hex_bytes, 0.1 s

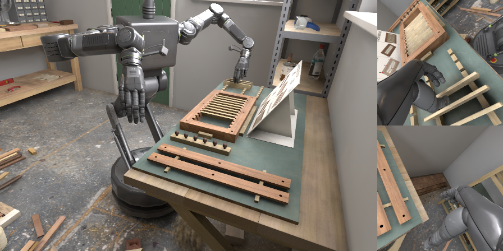R -140 346 736, 0 100 0, 20 0 -98, 96, tips 15 -12 123, 21 106 124, 4 106 125, -13 107 122, -28 104 102. L 332 482 1542, 3 100 6, 40 -7 91, 28, tips 15 -25 124, 24 -68 125, 6 -69 125, -10 -40 66, -21 -39 59. Base. Camera 1333, 2 47 88, 100 -5 0

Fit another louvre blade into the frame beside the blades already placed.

8008008008008008000008008008008008008008008008008008008008008008008067FF84F800800800CFE800800800800800800800800800800800800800800800800800800
